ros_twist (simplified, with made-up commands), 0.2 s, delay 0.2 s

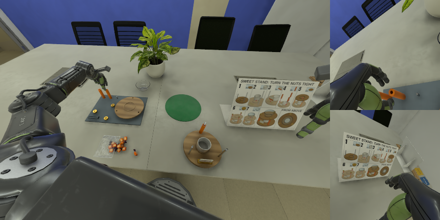R 418 -321 335, -1 0 -100, 87 -50 -1, 96, tips 15 -12 123, 21 106 124, 4 106 125, -13 107 122, -28 104 102. L 537 646 125, -1 0 -100, -80 -60 1, 36, tips 15 -22 124, 24 -72 125, 7 -72 125, -10 -40 66, -22 -39 60. Base. Head 20 50. Camera 94 27 624, 60 22 -77, 34 -94 0

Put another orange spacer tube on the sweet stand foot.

right_twist: {linear: {x: 0.000, y: 0.000, z: 0.000}, angular: {x: 0.00, y: 0.00, z: 0.00}}
right_gripper: {position: 0.096}
right_thumb: {thumb_x: 0.000, thumb_y: 0.000, thumb_z: 0.000}
right_index: {index_x: 0.000, index_y: 0.000, index_z: 0.000}
right_middle: {middle_x: 0.000, middle_y: 0.000, middle_z: 0.000}
right_ring: {ring_x: 0.000, ring_y: 0.000, ring_z: 0.000}
right_little: {little_x: 0.000, little_y: 0.000, little_z: 0.000}
left_twist: {linear: {x: 0.002, y: -0.003, z: -0.042}, angular: {x: 0.00, y: 0.00, z: 0.00}}
left_gripper: {position: 0.026}
left_thumb: {thumb_x: -0.001, thumb_y: -0.015, thumb_z: -0.002}
left_index: {index_x: 0.000, index_y: 0.004, index_z: 0.002}
left_middle: {middle_x: 0.000, middle_y: 0.004, middle_z: 0.002}
left_ring: {ring_x: 0.000, ring_y: -0.004, ring_z: 0.003}
left_little: {little_x: -0.002, little_y: -0.003, little_z: 0.003}
cmd_vel: {linear: {x: 0.000, y: 0.000}, angular: {z: 0.00}}
head: {pan: 0.00, tilt: 0.00}
